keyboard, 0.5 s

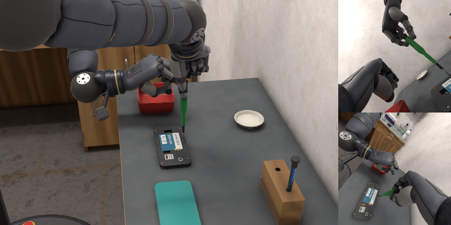R 28 469 784, 8 100 1, 5 -1 100, 1, tips 16 37 124, 16 62 125, 7 45 63, -10 43 56, -22 42 51. L 26 528 903, 85 49 20, -51 86 5, 0, tips 21 -44 81, 17 -48 124, 6 -44 74, -10 -40 66, -23 -38 60. Base. Camera 1489, 0 56 83, 100 1 0

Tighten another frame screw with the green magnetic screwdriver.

R> a1 f1 s1 k1 e13 x1
